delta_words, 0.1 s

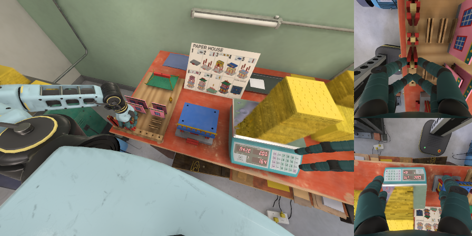R 361 286 40, 0 100 0, -98 0 22, 112, tips 19 -66 131, 19 66 131, -19 66 131, -19 -66 131. L -240 554 290, 0 100 0, 28 0 96, 14, tips 19 13 131, 19 -16 131, -19 -6 128, -19 5 128. Base. Head 25 60. Camera 1481, 0 87 50, 100 0 0

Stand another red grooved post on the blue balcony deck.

R near 1t500500500i500500500m500500500r500500500 L right 13 up 43 away 3 close 13t500488495i500520491m500511495r500490495 B500500500
